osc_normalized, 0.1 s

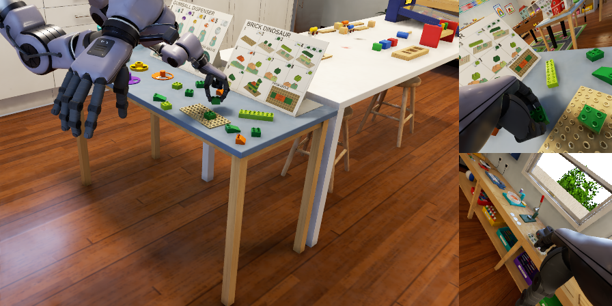R 574 -363 346, -3 -14 -99, 9 -99 13, 96, tips 15 -12 123, 26 105 124, 5 106 125, -16 106 122, -40 102 103. L 377 490 49, 6 -7 -100, -77 -64 0, 26, tips 15 -24 124, 22 -64 126, 5 -65 125, -11 -41 61, -27 -38 55. Base. Camera 1041 -899 677, -34 80 -49, 90 42 6

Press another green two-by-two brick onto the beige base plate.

[0.000, 0.000, 0.000, 0.000, 0.000, 0.000, -1.00, 0.000, 0.000, 0.000, 0.000, 0.000, 0.000, 0.000, 0.000, 0.000, 0.000, 0.000, 0.000, 0.000, 0.000, 0.000, -0.034, -0.051, 0.011, -0.007, -0.013, 0.089, 0.76, 0.000, 0.000, 0.000, 0.000, 0.000, 0.000, 0.000, 0.000, 0.000, 0.000, -0.006, -0.006, 0.000, -0.006, -0.010, 0.000, 0.000, 0.000]
